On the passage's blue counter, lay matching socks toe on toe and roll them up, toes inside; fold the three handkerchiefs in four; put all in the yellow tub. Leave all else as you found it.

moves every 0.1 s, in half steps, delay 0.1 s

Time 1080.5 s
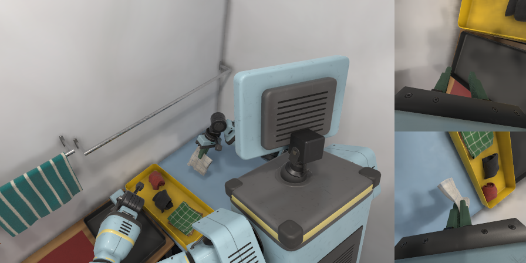C544 R507731444465592485420462453002e593717439 L420734379454579541559562448040e443679281

R477488427494490508500
R477488427494490508500
R478492429494490508500
R479492431494490508500
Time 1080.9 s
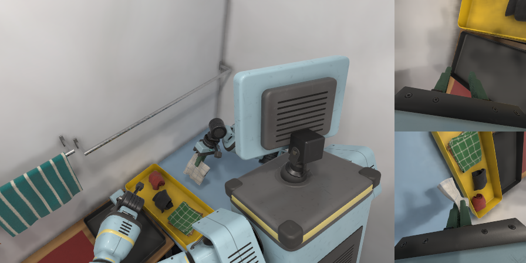C544 R503729429460589479426455450002e590720434 L420734379454579541559562448040e443679281

R479496431494492506500
R478496429494492508500
R476498428494492508500
R474500424492492509500
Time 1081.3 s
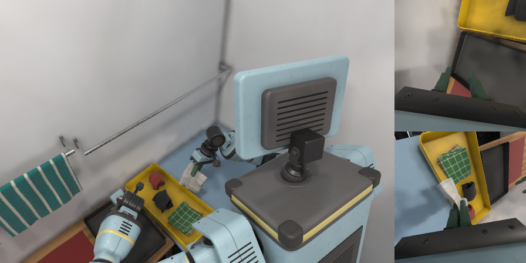C544 R498728414457586473432449447002e586723429 L420734379454579541559562448040e443679281

R473502420492492509500
R473504420492492509500
R474506422491492510500
R475506426491494510500
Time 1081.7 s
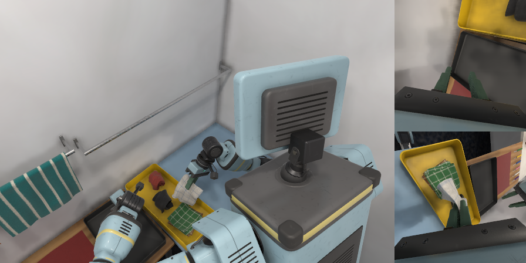C544 R492728397453582466439442446002e582726421 L420734379454579541559562448040e443679281

R477508438492494509500
R476508449492494509500
R478510459494494506500
R480516467
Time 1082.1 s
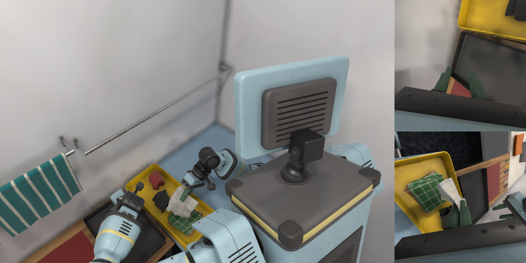C544 R487730384450576459445435447002e579729414 L420734379454579541559562448040e443679281

R482520472
R483524474
R486530477499500498500
R487534479499498498500
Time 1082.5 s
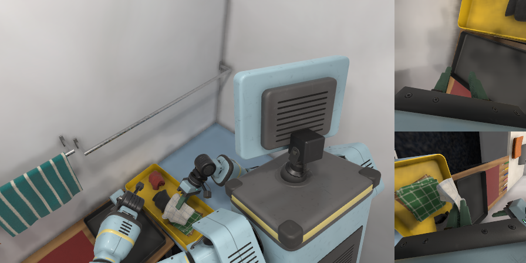C544 R483735378451576458445435447002e577730410 L420734379454579541559562448040e443679281

R489536485
R492536490
R497524497498500501500
hold
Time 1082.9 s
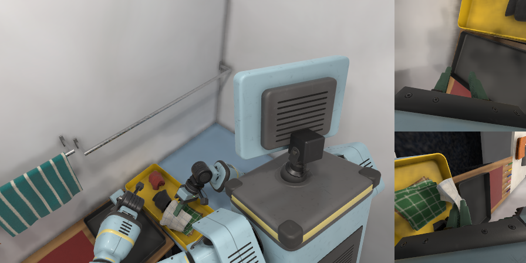C544 R481742375452576457445435447002e577731407 L420734379454579541559562448040e443679281

R500500500
hold
hold
hold
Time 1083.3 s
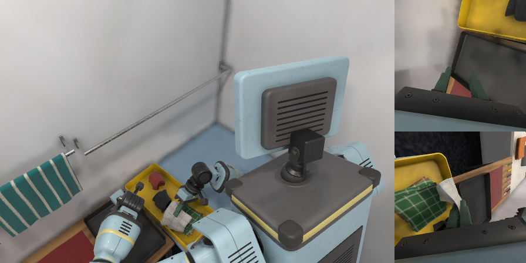C544 R481743375451576457445435447002e578732406 L420734379454579541559562448040e443679281

hold
R509500508503500497500
R516500516506500492500
R517502518508500491500
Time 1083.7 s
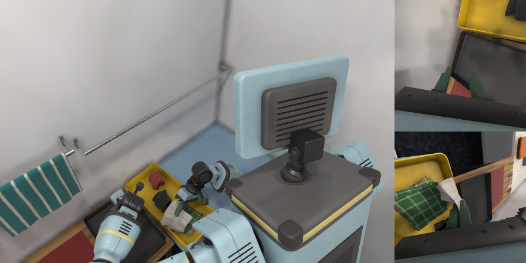C544 R482743376453577458444437446002e578732407 L420734379454579541559562448040e443679281

R513502514508498491500
R510502509508498491500
R506502506508500491500
R503506501506500494500
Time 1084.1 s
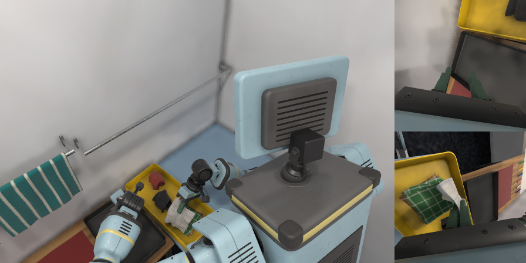C544 R484743379458583462441444443002e577730409 L420734379454579541559562448040e443679281

R502510499503498495500
R500516500501498496500
R501520502501498496500
R500514500501500497500
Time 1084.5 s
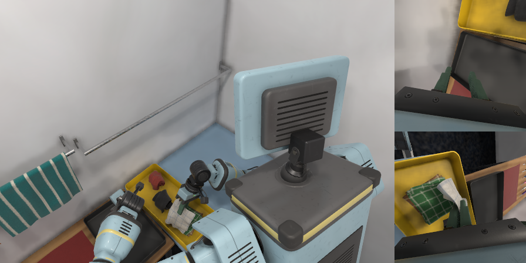C544 R485746379462585463439447441002e576729409 L420734379454579541559562448040e443679281

hold
hold
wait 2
R501508504e504500507
R504518505e509504508
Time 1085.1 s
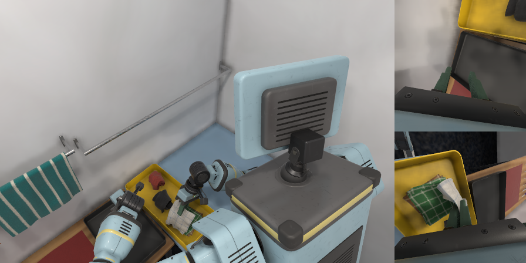C544 R485747379463585464438448441002e576729409 L420734379454579541559562448040e443679281

R506522506
R508520506
R509518508
R510520509
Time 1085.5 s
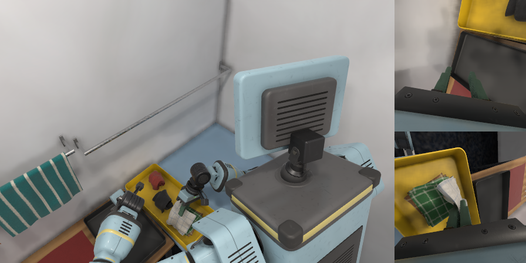C544 R486751380463585464438448441002e578730410 L420734379454579541559562448040e443679281

R512520511
R512516511
R513516513
R513516513
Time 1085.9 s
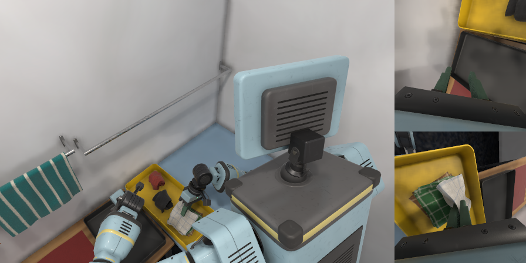C544 R488755382463585464438448441002e581732411 L420734379454579541559562448040e443679281

R512516511
R510516509
R510516509502500499500
R510516509
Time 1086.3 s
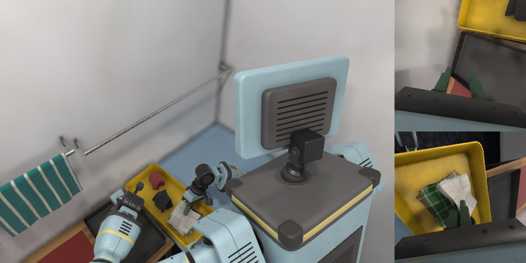C544 R491758385463585464438448441002e585734412 L420734379454579541559562448040e443679281

R510516509501500497500
R510514509
R506508506
hold
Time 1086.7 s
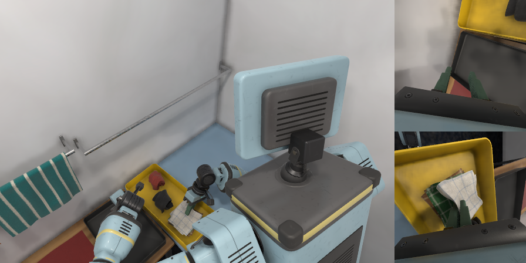C544 R493761386464586465438449440002e587735413 L420734379454579541559562448040e443679281

hold
R503502503503498497500
R509506508505498496500
R510506509505500496500
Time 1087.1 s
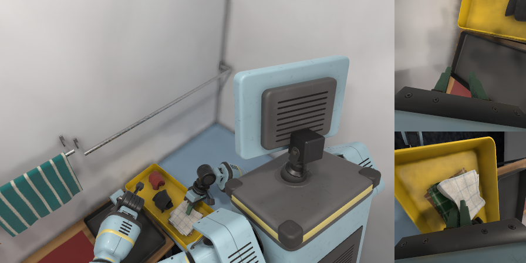C544 R494762388465587466438451439002e587735413 L420734379454579541559562448040e443679281

R510506509504500494500
R507504508504500494500
R506506506506500494500
R506506506506500494500
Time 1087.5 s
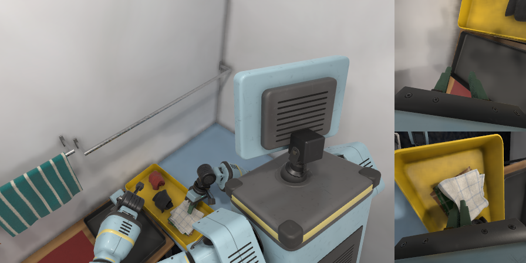C544 R495764389468589469436455438002e587735414 L420734379454579541559562448040e443679281

R506506506507500496500
R506506504505500496500
R503506503504500494500
R501502504
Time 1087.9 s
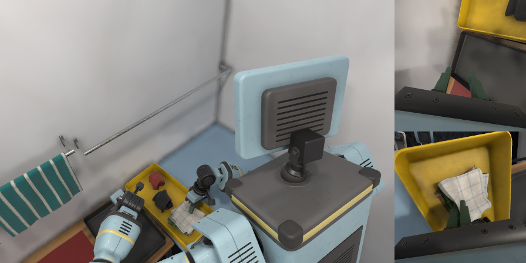C544 R497765390472592473434460436002e586734414 L420734379454579541559562448040e443679281

R501500502
hold
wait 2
R499502498
R497504499
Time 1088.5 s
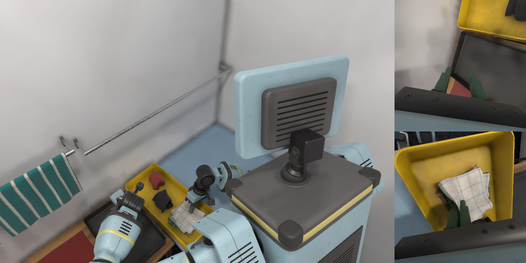C544 R497765391473592473434462436002e586734415 L420734379454579541559562448040e443679281

R497504497
R499502498500500500510
R499500498500500500506
hold
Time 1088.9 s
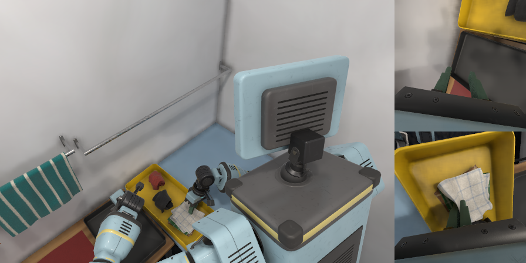C544 R496766390473592473434462436002e586734414 L420734379454579541559562448040e443679281

hold
R500502500502500499506
hold
R500500500500500500500
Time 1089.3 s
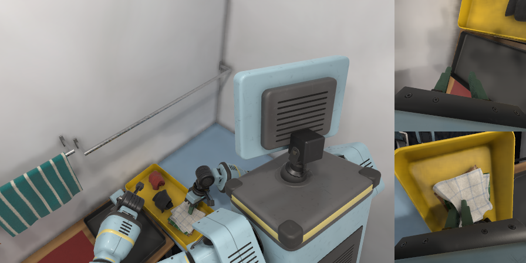C544 R496766390473592473434462436007e585734414 L420734379454579541559562448040e443679281

hold
R500500500500500500507
hold
hold
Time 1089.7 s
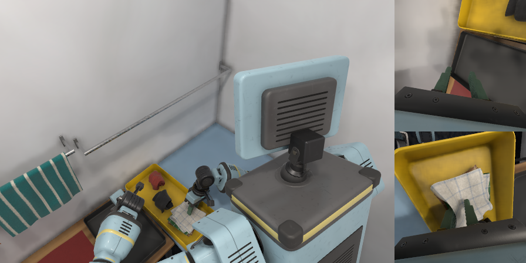C544 R496766390473593474434462435020e585734414 L420734379454579541559562448040e443679281

R501496502499500503500
R504492505497500503504
R509488508497500503500
R510484509497500503500
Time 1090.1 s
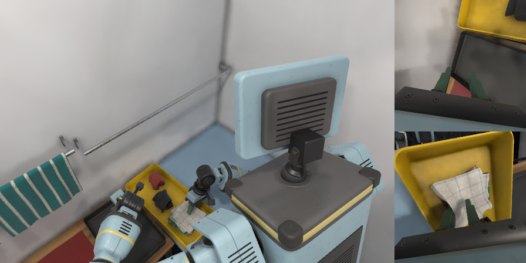C544 R497765391472592473434461436024e586734414 L420734379454579541559562448040e443679281

R510484509497500503500
R509486508497500503500
R508488506497500503500
R506486506495500504500
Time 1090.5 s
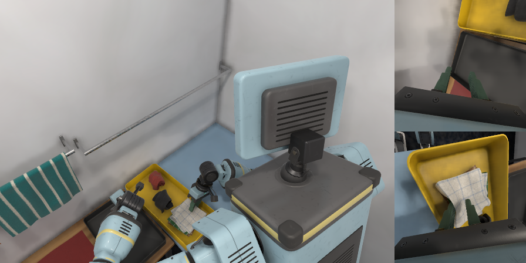C544 R499761393469590471435457437024e589735416 L420734379454579541559562448040e443679281

R506484506
R506484506496500501500
R506482506
R506480506499500503500
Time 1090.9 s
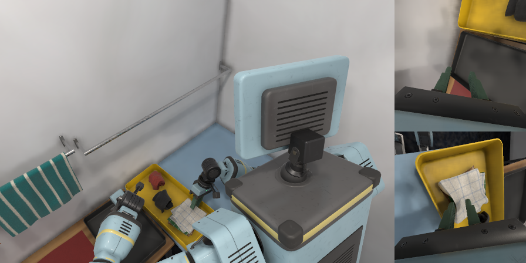C544 R500758394468589468436455438024e591735417 L420734379454579541559562448040e443679281

R504478505499500503500
R506480506
R506478506498500501500
R506476506498500501503
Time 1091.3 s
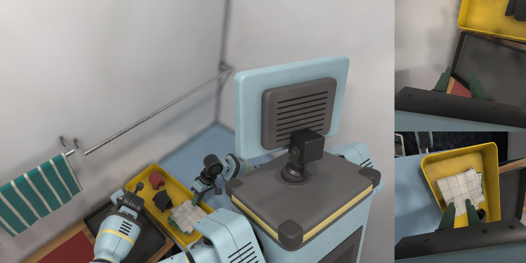C544 R502753395466588467437453438024e591734419 L420734379454579541559562448040e443679281

R506474506
R506472506
R507470508
R507470508500500500503
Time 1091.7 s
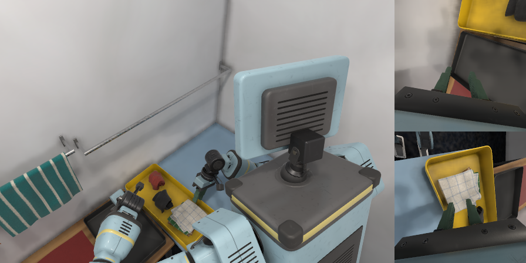C544 R503748397466588467437453439027e591733420 L420734379454579541559562448040e443679281

R507468508e497486516
R506470506
R504482505
hold
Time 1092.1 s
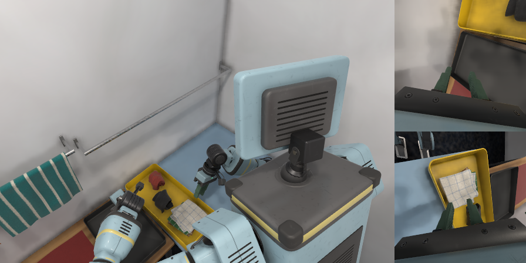C544 R505741398466588467437453439030e590731423 L420734379454579541559562448040e443679281

R500498500
hold
R501498504501502502503
R506492523503506503500
R513486544504512505504
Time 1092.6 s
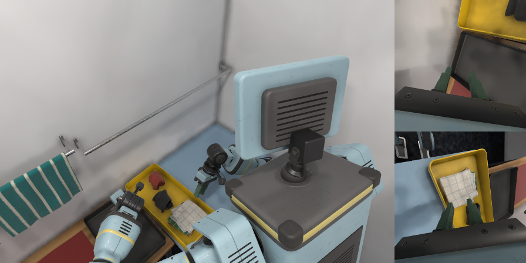C544 R505741398466588467437452439030e590730424 L420734379454579541559562448040e443679281

R517482557502516506500
R517482557502518506503
R517482557504516505500
R517482557504516507503
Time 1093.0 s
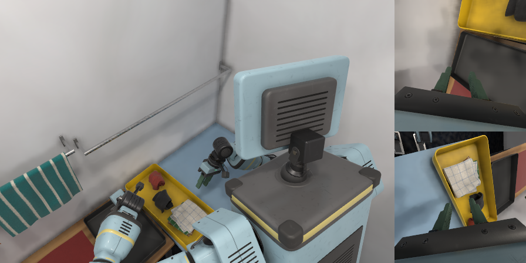C544 R508737409459587473432451445040e596730428 L420734380454579541559562448040e443679281

R517482557504516507500
R517482557504516507504
R517480556504516507500
R517480556502516506503
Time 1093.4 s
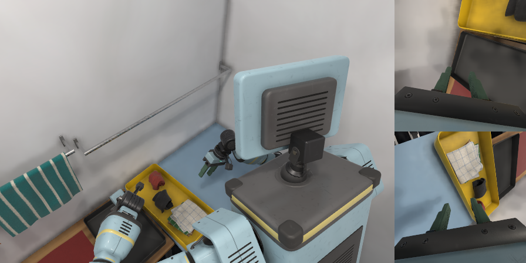C544 R512733422452586481429449452047e602730432 L420734379454579541559562448040e443679281

R517482557502518506500
R516484554504516505500
R509490533503510503500
hold
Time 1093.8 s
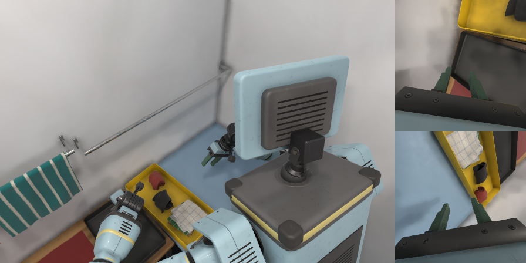C544 R515729432447584488426447459050e607729435 L420734379454579541559562448040e443679281

hold
hold
hold
hold
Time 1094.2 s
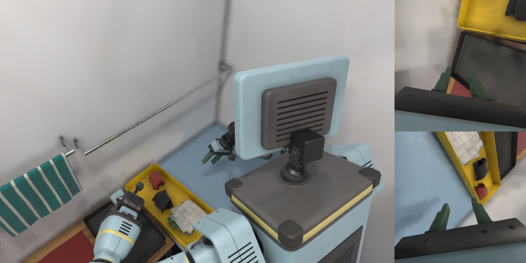C544 R516728435446583490425447460050e607729435 L420734379454579541559562448040e443679281

hold
R500500500
hold
hold
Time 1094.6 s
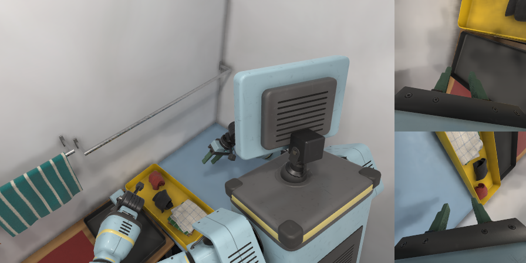C544 R516729435446583490425447460050e607729435 L420734379454579541559562448040e443679281

done
